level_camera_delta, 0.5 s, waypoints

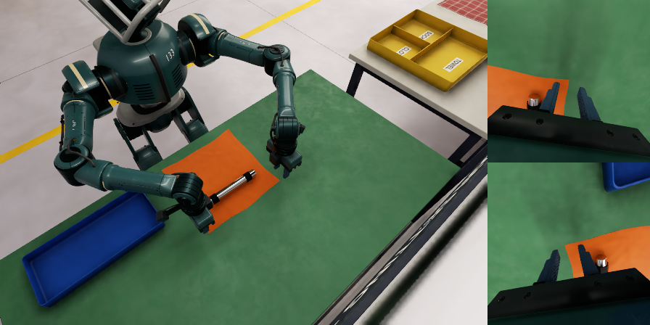R -143 825 351, 1 100 0, -61 0 80, 36. L 107 831 540, 1 100 0, 61 0 -79, 36. Base. Camera 1755, -2 82 57, 100 2 0

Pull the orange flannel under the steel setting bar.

R519553516 L479552497500500500500 B500500500
